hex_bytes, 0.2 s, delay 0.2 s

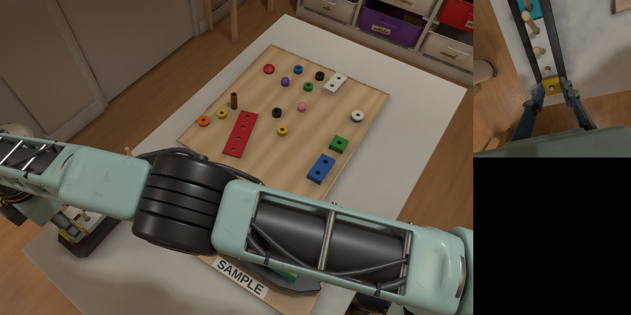R -375 684 279, 1 100 0, 82 0 -57, 37. Base. Camera 767, -2 83 55, 100 2 0

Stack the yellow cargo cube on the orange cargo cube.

80080180E8008008009B9800800800
